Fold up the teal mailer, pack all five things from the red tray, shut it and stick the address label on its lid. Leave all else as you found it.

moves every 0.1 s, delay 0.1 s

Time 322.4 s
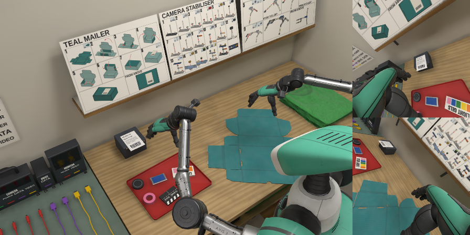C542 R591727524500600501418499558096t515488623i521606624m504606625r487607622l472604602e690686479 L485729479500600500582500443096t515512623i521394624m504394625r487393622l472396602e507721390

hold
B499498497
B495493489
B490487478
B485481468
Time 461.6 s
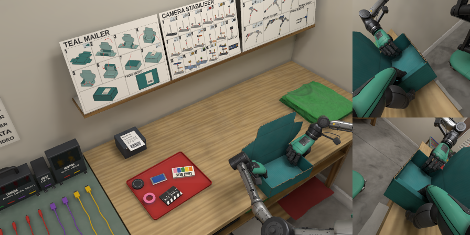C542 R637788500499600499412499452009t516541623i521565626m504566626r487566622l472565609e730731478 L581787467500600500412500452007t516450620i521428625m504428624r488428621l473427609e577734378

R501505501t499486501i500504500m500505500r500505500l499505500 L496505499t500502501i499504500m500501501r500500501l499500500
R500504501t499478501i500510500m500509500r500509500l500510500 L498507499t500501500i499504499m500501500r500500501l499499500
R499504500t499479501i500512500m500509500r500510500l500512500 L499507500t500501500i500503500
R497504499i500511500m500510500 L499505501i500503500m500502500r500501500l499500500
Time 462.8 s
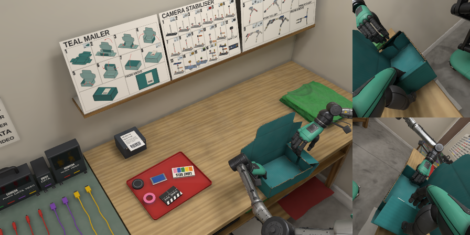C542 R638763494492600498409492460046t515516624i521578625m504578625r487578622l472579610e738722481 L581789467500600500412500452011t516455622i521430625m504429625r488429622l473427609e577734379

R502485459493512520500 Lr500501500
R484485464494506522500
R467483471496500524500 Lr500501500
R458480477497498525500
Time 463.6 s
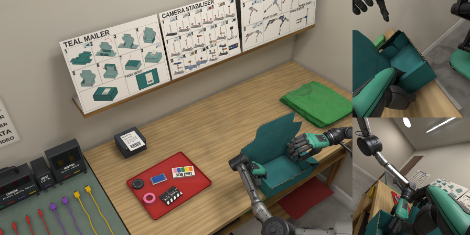C542 R615744470430571491432430477045t515516624i521577625m504577625r487578622l472579610e748734471 L581789467500600500412500452011t516455622i521430625m504429625r488430622l473428609e577734379

R466472496496515524500
R470476501495519521500e480513493
R474480505494522518500e482493513
R479488510493524512500e480489515
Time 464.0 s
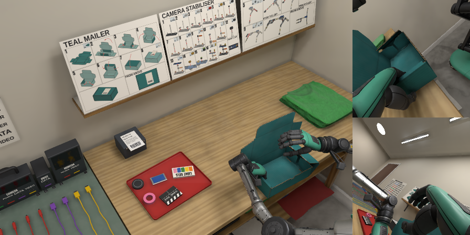C542 R601732469410544506456410495045t515516624i521577625m504577625r487578622l472579610e738745465 L581789467500600500412500452011t516455622i521430625m504429625r488430622l473428609e577734379

R483497512491526507500e476500504
R486508511489526500500
R489518508488525494500 Lr500501500
R492526503488523489500
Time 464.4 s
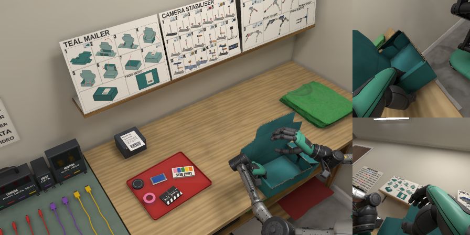C542 R594732475415540534466409522045t515516624i521577625m504577625r487578622l472579610e728744467 L581789467500600500412500452011t516455622i521430625m504429625r488430622l473428609e577734379

R495532496487520484500
R498536487486515480500e475508488
R501538480486511477500e476505489
R503537473486506476500e477505488
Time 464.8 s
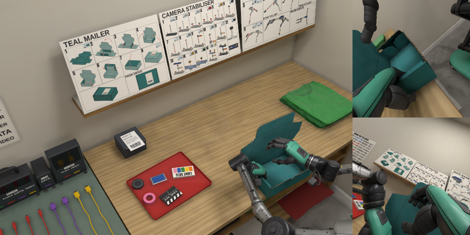C542 R593747472438566543455426549045t515517624i521577625m504577625r487578622l472579610e717749461 L581789467500600500412500452011t516455622i521430625m504429625r488430622l473428609e577734379

R504535468486503475500e478504488
R504535467488500477500e480501493
R504534470490498481500e485500494
R503524481493498488500
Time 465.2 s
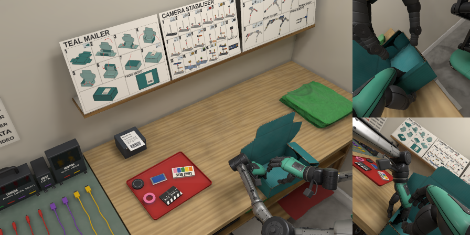C542 R596764458466589530436455563045t515517624i521577625m504577625r487578622l472579610e708750457 L581789467500600500412500452011t516455622i521430625m504429625r488430622l473428609e577734379

hold
R500501500
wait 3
R500500500
R501500500
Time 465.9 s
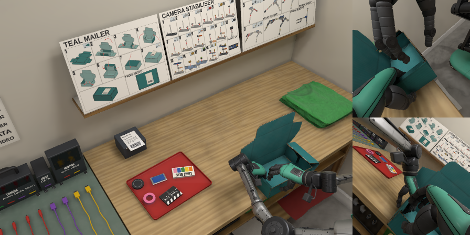C542 R597768455472593525432463563045t515517624i521577625m504577625r487578622l472579610e706751456 L581789467500600500412500452011t516455622i521430625m504429625r488430622l473428609e577734379

hold
hold
hold
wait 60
R499503500
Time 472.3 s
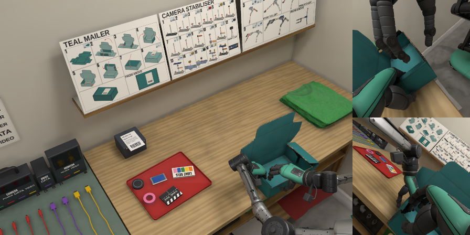C542 R598768454472593525432462563045t515517624i521577625m504577625r487578622l472579610e707751456 L581789467500600500412500452011t516455622i521430625m504429625r488430622l473428609e577734379

R499506499500500499500
R498508499
R498508499
R499507500
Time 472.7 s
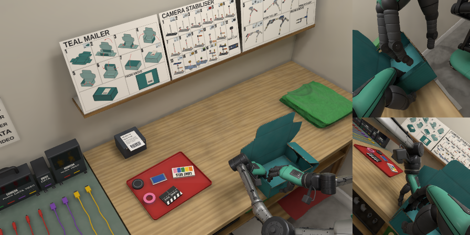C542 R597770454473593525432463563045t515517624i521577625m504577625r487578622l472579610e706751455 L581789467500600500412500452011t516455622i521430625m504429625r488430622l473428609e577734379

R500507500
R500508500
R499508500
hold
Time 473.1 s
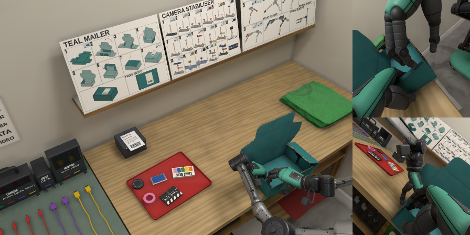C542 R597774454473593525432463563045t515516624i521577625m504577625r487578622l472579610e707752454 L581789467500600500412500452011t516455622i521430625m504429625r488430622l473428609e577734379

R500503500
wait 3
R500504501
R500506501
hold
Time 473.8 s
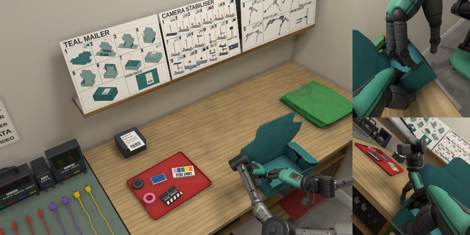C542 R597774454472593526432462563046t515517624i521577625m504577625r487578622l472579610e707752454 L581789467500600500412500452011t516455622i521430625m504429625r488430622l473428609e577734379

hold
Lr500501499
Ri501497500
Ri501497501
hold
Lr500500501
R499506501 Lr500500501
Ri501497500 Lr500501500
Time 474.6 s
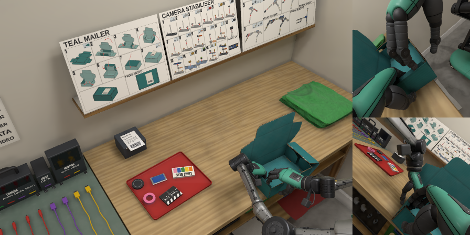C542 R597774454472592526433461563046t515516624i521577626m504577625r487578622l472579610e707752454 L581789467500600500413500452011t516455622i521430625m504429625r488430622l473428609e577734379

hold
Lr500502499
Lt500496499i500502500m500501500
Ri500497499 Lt501491497i500505499m500502499
hold
L499504500i500505499m500502499r500502500
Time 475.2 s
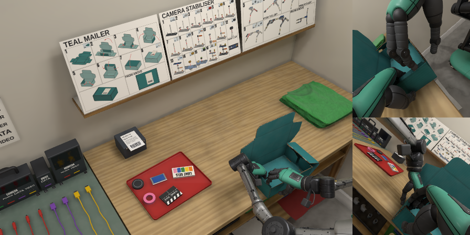C542 R597774454472592526433461563046t515516624i522578625m504577625r487578622l472579610e707752454 L581789467500600500413500452007t516452622i521431625m504430625r488431621l473428609e577734379

Ri499496500
Li500505499
Ri500495500 Lr500503499
Ri500495500
hold
Ri500495500
Ri500494500 Lr500502500
R503492503499499498500
R507471506499497497500e502492513 Lm500501500
R518463513498491497500i500499500e516487524
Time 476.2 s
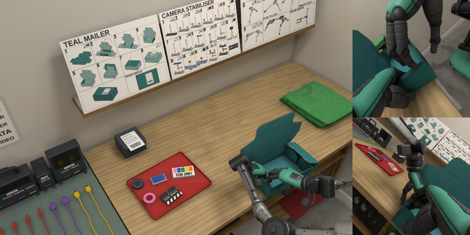C542 R598773454472593526432462563044t515516624i521575626m504577625r487578622l472579610e708752454 L581789468500600500412500452006t516452622i521431624m504431624r487432622l473428609e577734379

R534473522497485496500i500503500e540483532 Lr500503499
R545484528497481495500i500504500e558478533
R548488529497479495500e565471530
R547492530497478496500i500502500e567464525
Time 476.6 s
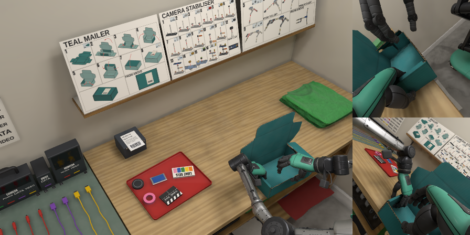C542 R610761462473595518419468549044t515517624i521575625m504577625r487578622l472579610e722745466 L581789468500600500412500452006t516452622i521431624m504431624r487432622l473428609e577734379

R545495532498477498500e567457519 Lt500493497
R541496533498478500500
R536498534498479503500
R532500534499480505500
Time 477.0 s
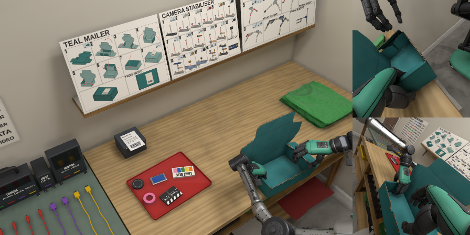C542 R630758474473596506406472521045t515517624i521577625m504577625r487578622l472579610e749728475 L581789468500600500412500452006t516452622i521431624m504431624r487432621l473428609e577735379

R529501534499482505500e528474496
R526501534499483505500e517491493
R524504534499483507500e508506492
R524508534498481509500e500517492
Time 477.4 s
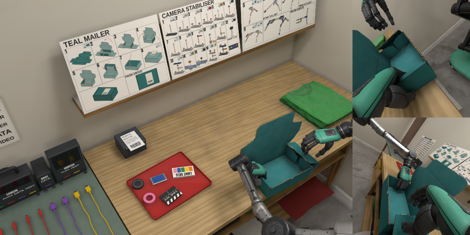C542 R642758488466594497406466494045t515517624i521577625m504577625r487578622l472579610e762717473 L581789468500600500412500452006t516452622i521431624m504431624r487432621l473428609e577734379

R519513532497482513500e490526493
R511519529496484516500
R503526524494487518500
R496530520493489520500
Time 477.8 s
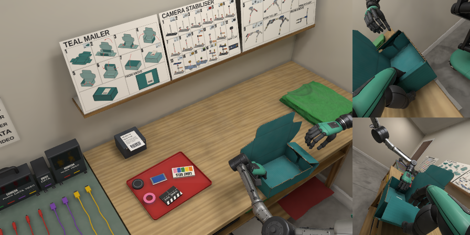C542 R650763501452586483419449473045t515517624i521577625m504577625r487578622l472579610e759727470 L581789468500600500412500452006t516452622i521431624m504431624r487432621l473428609e577734379

R490528509494493516500
R484520497496497509500
R480510490499499502500
R479502488501500498500
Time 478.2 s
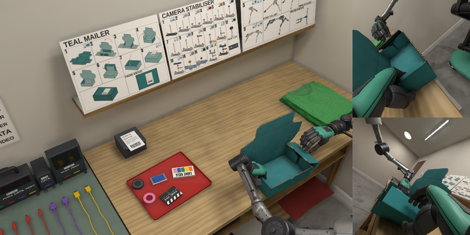C542 R646773504436570470436429471045t515517624i521577625m504577625r487578622l472579610e744739469 L581789468500600500412500452006t516452622i521431624m504431624r487432621l473428609e577734379

R478497488503499494500
R477497488505497489500e494490511
R477501488507496485500
R480506490509496484500
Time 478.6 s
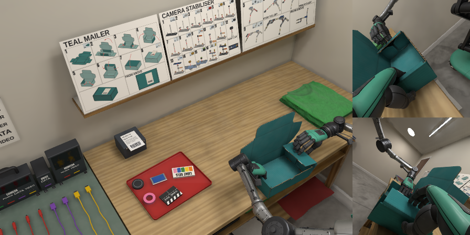C542 R637773499443577471431436466046t515516624i521577625m504577625r487578622l472579610e741738470 L581789468500600500412500452006t516452622i521432624m504431624r487432621l473428609e577734379

R484510492509497484500
R489513495509498483500t501502500
R493512497510499483500
R496510499510500483500m500500501
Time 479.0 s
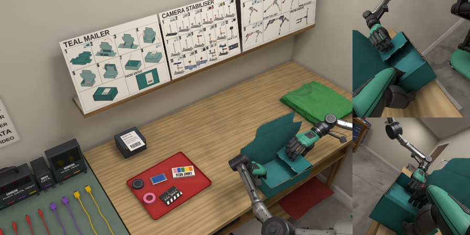C542 R631778496465591480420460456046t515516624i521577625m504577625r487578622l472579610e735733475 L581789468500600500412500452006t516452622i521431624m504431624r487432621l473428609e577734379

R498508500510500483500
R499505500509500483500t500502500
R500502500507500488500
hold
